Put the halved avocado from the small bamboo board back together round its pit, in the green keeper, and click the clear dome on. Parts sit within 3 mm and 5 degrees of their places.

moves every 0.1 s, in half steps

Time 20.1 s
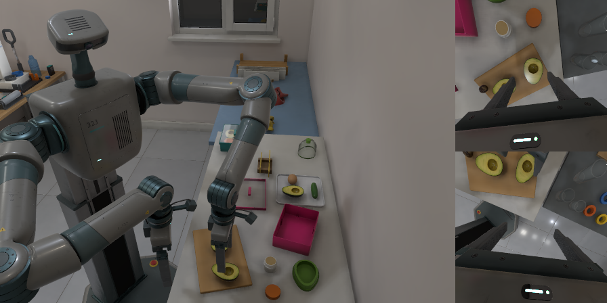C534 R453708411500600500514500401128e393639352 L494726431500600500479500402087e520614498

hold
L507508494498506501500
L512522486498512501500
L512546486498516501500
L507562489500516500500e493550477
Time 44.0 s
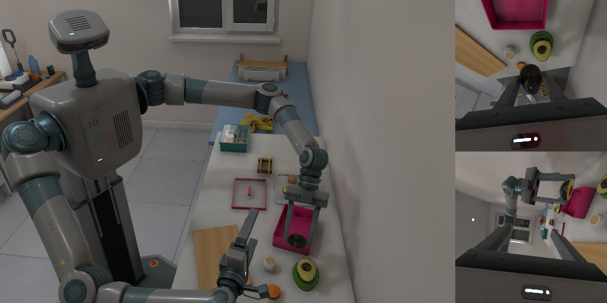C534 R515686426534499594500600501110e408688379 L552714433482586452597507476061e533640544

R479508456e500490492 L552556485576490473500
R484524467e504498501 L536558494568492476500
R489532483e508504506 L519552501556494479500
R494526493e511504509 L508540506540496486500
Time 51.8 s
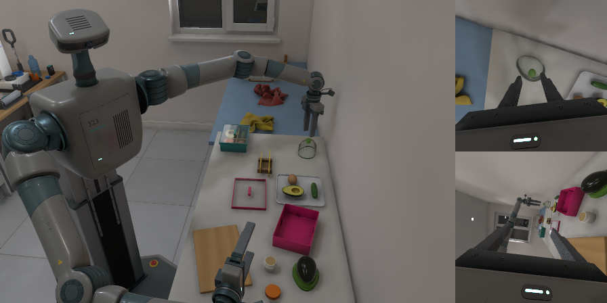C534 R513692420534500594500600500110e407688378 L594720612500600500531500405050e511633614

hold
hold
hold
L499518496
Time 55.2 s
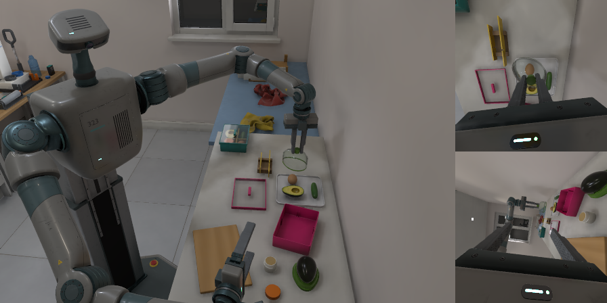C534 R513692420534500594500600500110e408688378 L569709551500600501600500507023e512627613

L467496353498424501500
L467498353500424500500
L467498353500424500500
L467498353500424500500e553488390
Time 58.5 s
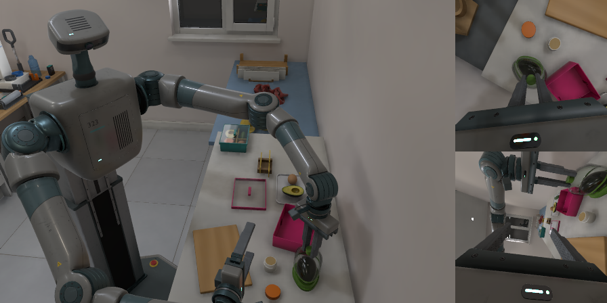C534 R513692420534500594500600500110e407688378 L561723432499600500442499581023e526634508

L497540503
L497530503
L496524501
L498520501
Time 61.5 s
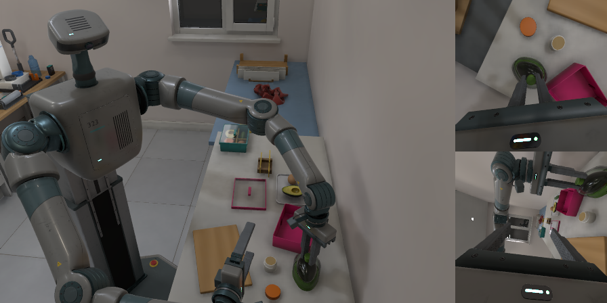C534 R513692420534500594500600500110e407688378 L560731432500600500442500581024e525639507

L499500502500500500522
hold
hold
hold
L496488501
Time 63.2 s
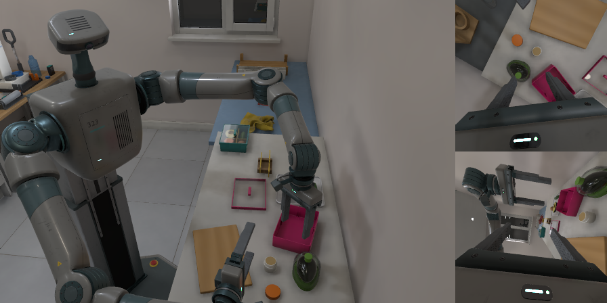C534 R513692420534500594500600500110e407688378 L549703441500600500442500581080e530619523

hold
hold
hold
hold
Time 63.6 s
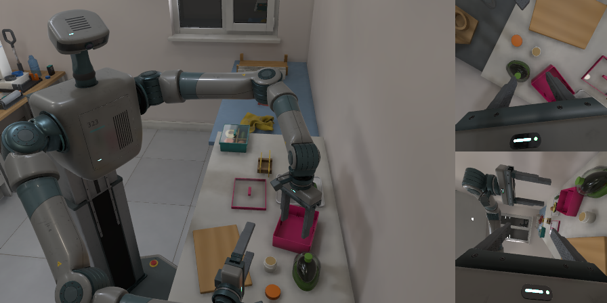C534 R513692420534500594500600500110e407688378 L548703441499600500442500581080e530618523

hold
hold
L499500502
hold
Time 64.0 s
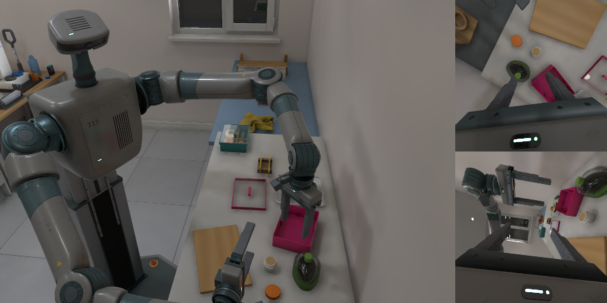C534 R513692420534500594500600500110e407688378 L548703441499600500442500581080e530618523

hold
hold
L497498503
done
